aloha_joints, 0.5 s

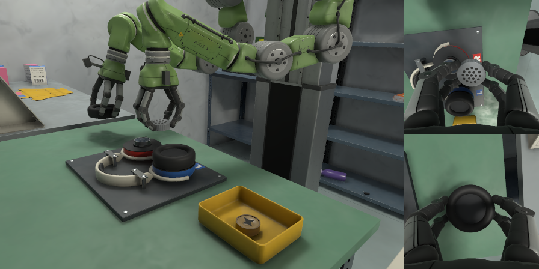R joints 6 -24 73 67 139 119 -131, 531 -250 932, 32 -4 -95, -11 -99 0, 78, tips 19 -49 147, 18 45 146, -18 46 146, -18 -50 146. L joints -26 -2 65 51 116 153 134, 488 1 940, -1 0 -100, -99 12 1, 36, tips 19 26 146, 18 -27 146, -18 -27 146, -18 26 146. Torso joints 726. Base. Camera 886 617 1152, -63 -71 -32, -76 65 3
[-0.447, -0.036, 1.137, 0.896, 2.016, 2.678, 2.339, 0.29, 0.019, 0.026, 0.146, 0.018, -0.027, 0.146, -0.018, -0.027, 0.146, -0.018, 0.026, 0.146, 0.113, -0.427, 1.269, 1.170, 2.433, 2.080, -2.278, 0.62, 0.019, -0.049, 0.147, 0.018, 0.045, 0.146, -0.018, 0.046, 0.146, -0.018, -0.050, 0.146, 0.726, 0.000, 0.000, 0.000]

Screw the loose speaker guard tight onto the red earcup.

[-0.411, 0.227, 0.827, 0.904, 2.109, 2.559, 2.615, 0.17, 0.018, 0.009, 0.140, 0.018, -0.002, 0.138, -0.018, -0.003, 0.138, -0.018, 0.002, 0.138, 0.113, -0.427, 1.300, 1.164, 2.409, 2.120, -2.301, 0.50, 0.018, -0.032, 0.146, 0.018, 0.017, 0.142, -0.018, 0.019, 0.142, -0.018, -0.021, 0.143, 0.726, 0.000, 0.000, 0.000]
